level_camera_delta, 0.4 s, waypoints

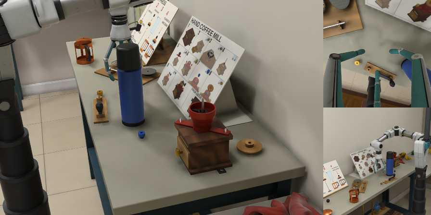R -169 626 1506, 0 100 0, 13 0 -99, 87, tips 0 -50 200, 43 25 199, -43 26 199. Base. Camera 733, -2 46 89, 100 4 0

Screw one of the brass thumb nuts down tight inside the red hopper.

R394545543501492500501i500501500m499500500 B500500500
